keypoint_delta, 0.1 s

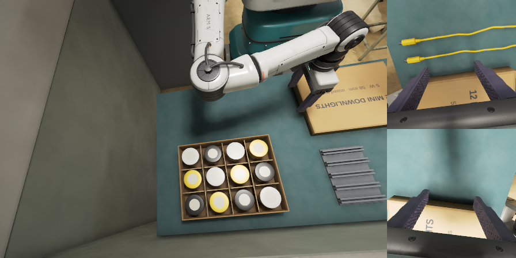R 279 574 333, 0 100 1, -8 -1 100, 90. L 643 575 364, 0 100 0, 8 0 -100, 90. Base. Camera 1425, -13 92 37, 99 14 0

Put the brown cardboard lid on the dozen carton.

R504523501500501500500501500 L496523500501501500500501500 B500500500
